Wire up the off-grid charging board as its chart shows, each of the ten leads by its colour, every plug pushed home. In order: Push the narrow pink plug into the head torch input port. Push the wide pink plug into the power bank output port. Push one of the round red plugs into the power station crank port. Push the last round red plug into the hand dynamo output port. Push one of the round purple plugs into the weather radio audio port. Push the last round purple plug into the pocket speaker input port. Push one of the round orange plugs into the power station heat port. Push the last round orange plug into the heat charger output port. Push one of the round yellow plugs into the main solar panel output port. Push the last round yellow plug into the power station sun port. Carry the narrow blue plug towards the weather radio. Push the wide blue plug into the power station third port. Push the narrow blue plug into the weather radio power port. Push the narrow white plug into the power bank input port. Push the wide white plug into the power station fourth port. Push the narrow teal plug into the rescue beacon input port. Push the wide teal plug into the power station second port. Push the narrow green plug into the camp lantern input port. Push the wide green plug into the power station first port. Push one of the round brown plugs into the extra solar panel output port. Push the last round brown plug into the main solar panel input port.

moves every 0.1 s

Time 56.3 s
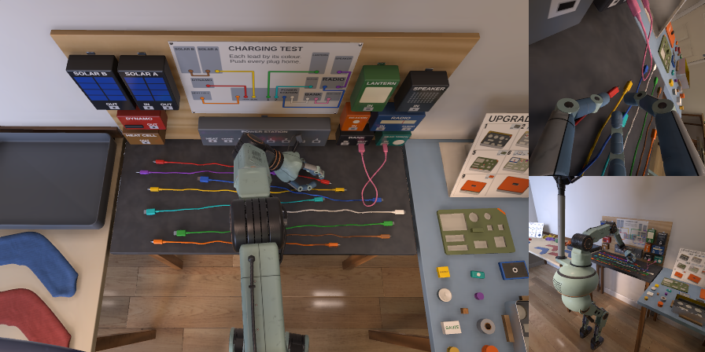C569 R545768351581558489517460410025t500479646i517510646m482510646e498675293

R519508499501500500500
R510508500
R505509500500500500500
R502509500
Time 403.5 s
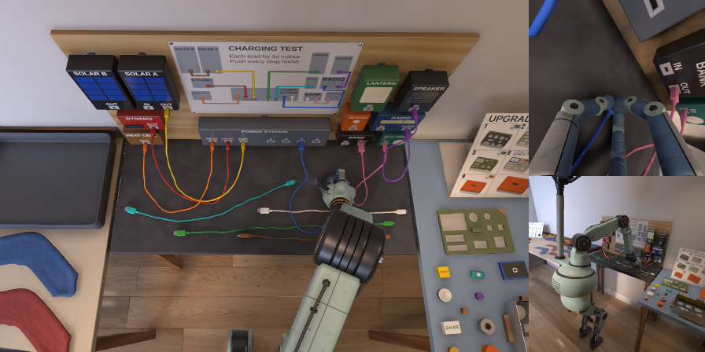C569 R561774354513559580591460515005t500487645i504502641m489510645e537656279

R501485499500501500500
R501482496500504500500t500503499i503502502m503493498
R501483493500507500500t500501500i506503504m500495500
R502484489500511500500
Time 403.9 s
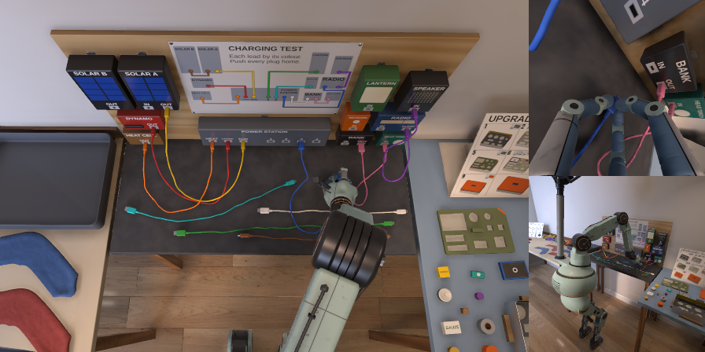C569 R562769352516559579591460511007t500486646i505503642m488509645e535649276

R502486487500515500500
R502486485500517500500t500503499i501500500m503496498
R503485483500518500500t500504498i499499499m505496497
R504486483500518500500i497499498m506495496
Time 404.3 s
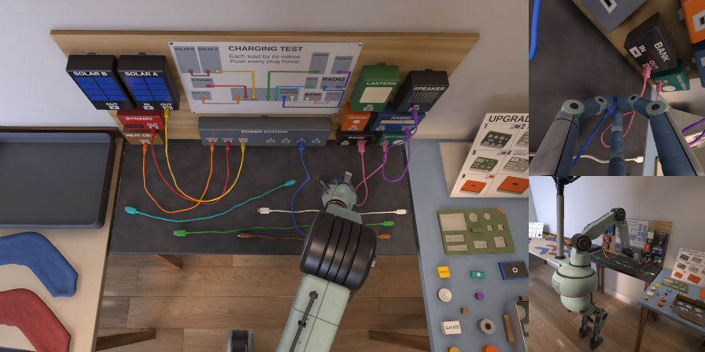C569 R563762346533559574592461491011t500485646i509505644m486508646e528642275

R506489484499518499500t500506497i497498498m506494496
R508494484499518499500t500506497i496498498m506493496
R509498485500519500500t500507497m507493496
R511501485500519500500
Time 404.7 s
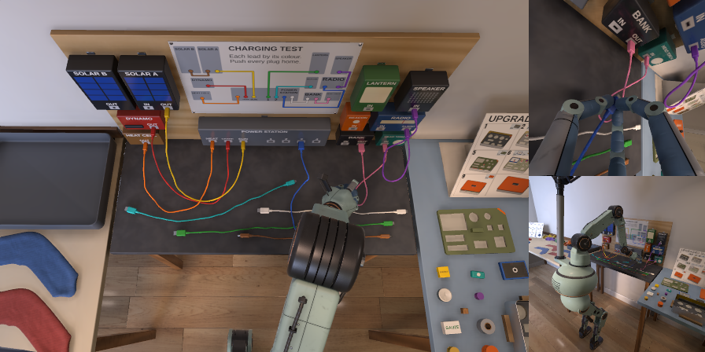C569 R568758338553559561584461464007t500486646i505503642m488508645e523639274

R512502486499518500500t500507497i498499499m508492496
R512503486499518499500
R513503486500519499500
R513503486500519500500
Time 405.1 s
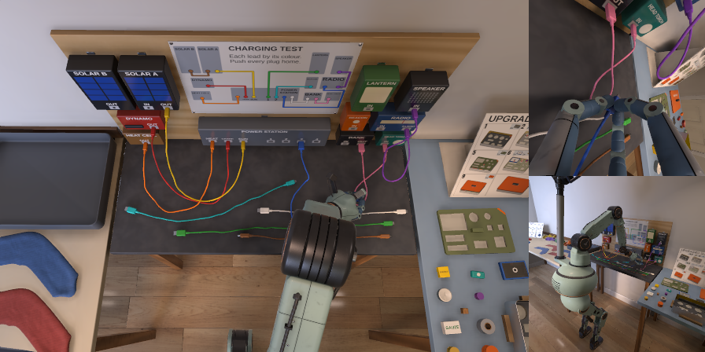C569 R573759331568559544571460443005t500486646i504502641m489509646e521640276

R512503486500518500500m506491495
R514503488500517500500
R516504490500515500500
R517505493499513500500t500506497i501501501m504491496
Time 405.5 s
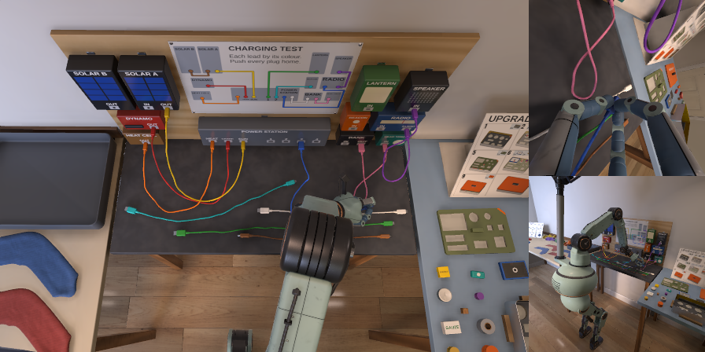C569 R580760325576559526555460427005t500486646i503502641m489509646e521643277

R518506496499512499500t500503498i504503502m501493498
R520506498500511499500t500503499i505503503m500494499
R522507498500511500500
R523507498500511500500m502496498
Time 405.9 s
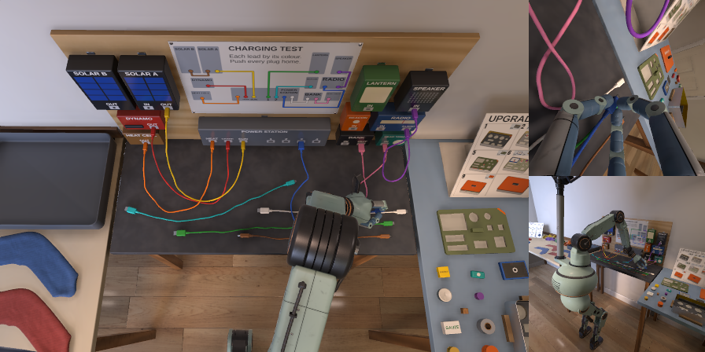C569 R589763323580559512541460418010t500485646i508505644m486507646e525649279

R521507498500510500500
R518506499500508500500
R515505499500507500500
R509503499500504500500
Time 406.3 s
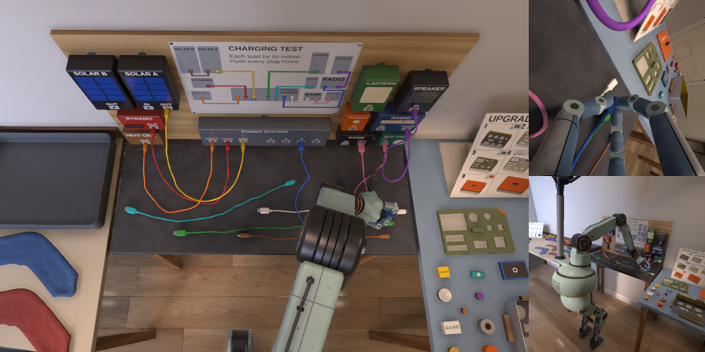C569 R597766322581559501530460414011t500486646i508505644m486508646e529654281

R504501500500502500500
R502500500
hold
hold
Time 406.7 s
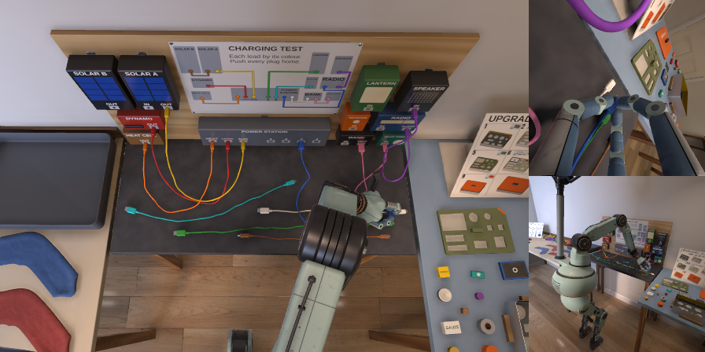C569 R598766322581559499529459413011t500486646i508505644m486508646e529655281

Rt500503499m504497498
hold
hold
hold
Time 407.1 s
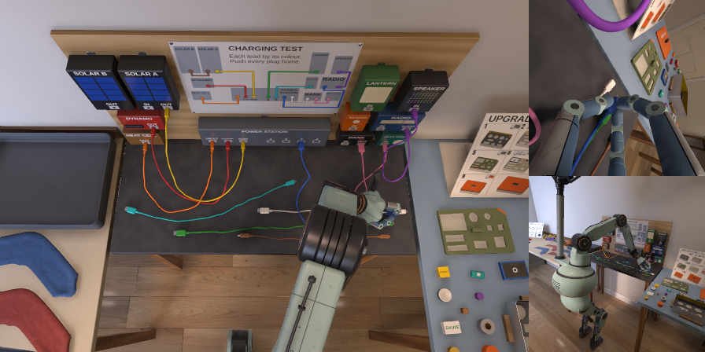C569 R598766322581559499529460413011t500486646i508505644m486508646e529655281

R508502502500498499500
R515503505500497499500
R518503507501496500500
R517503507501495500500
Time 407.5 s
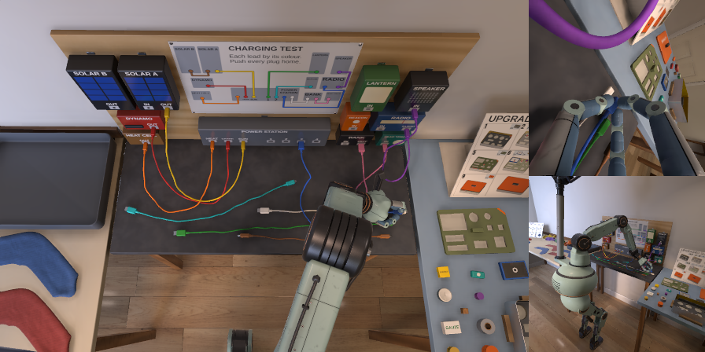C569 R603767324581558503532460414011t500486646i508505644m486509646e532657281

R513505504
R508506503500498500500
R504506501
R502505500
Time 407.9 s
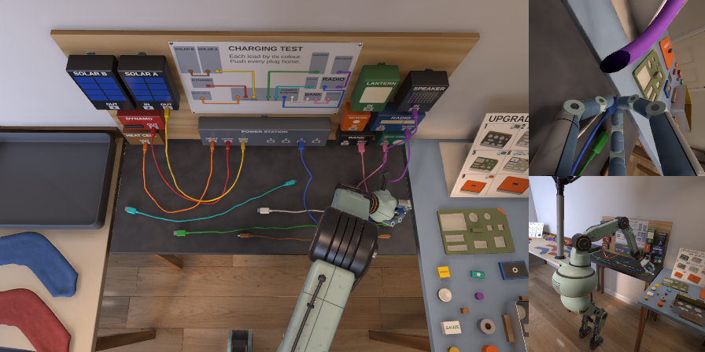C569 R607770325581558505535460415011t500486646i508505644m486509646e535659281

R501505500
R500505500t500502499m503497499
Rt500501500m501499500
Rt500499500i501501500m499501500
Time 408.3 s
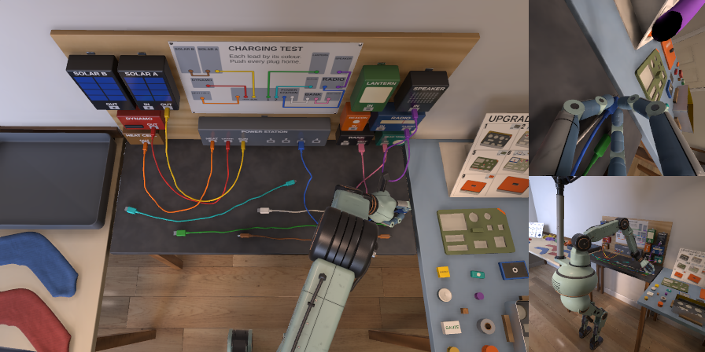C569 R608771325581558506535460415011t500486646i508505644m487509646e535661281

Rt500497500i503502500m497501500
Rt500497500
hold
Rt500498500i503501501
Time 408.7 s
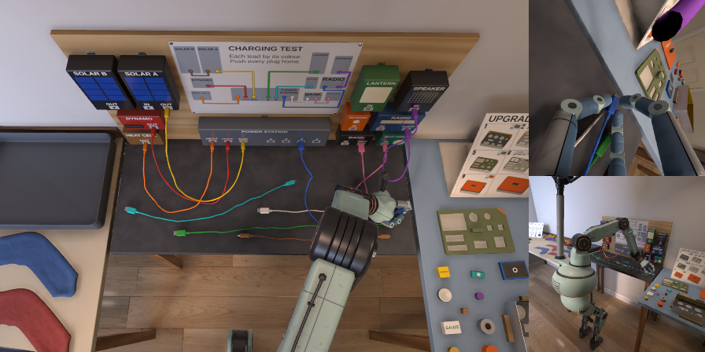C569 R608771325581558506535460415017t500483647i511507644m484510646e535661281

Ri504502502
Ri504502502
R500499500i503502501
Ri502501501
